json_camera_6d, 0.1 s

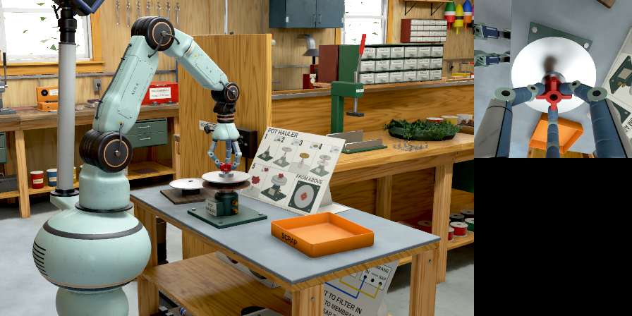R -38 23 2016, 1 98 20, 95 -7 31, 35, tips 0 -23 145, 19 9 144, -29 17 147. Base. Camera 615, -1 -98 -20
{"arm": {"position": [-0.038, 0.023, 2.016], "rotation": [-0.314, -0.183, 0.931, 0.949, -0.068, 0.307], "gripper": 0.035, "thumb": [0.000, -0.023, 0.145], "index": [0.019, 0.009, 0.144], "middle": [-0.029, 0.017, 0.147]}, "base": [0.000, 0.000, 0.000]}

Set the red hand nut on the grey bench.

{"arm": {"position": [-0.039, 0.022, 2.017], "rotation": [-0.696, -0.141, 0.704, 0.718, -0.147, 0.680], "gripper": 0.020, "thumb": [0.000, -0.017, 0.142], "index": [0.011, 0.007, 0.140], "middle": [-0.011, 0.006, 0.139]}, "base": [0.000, 0.000, 0.000]}
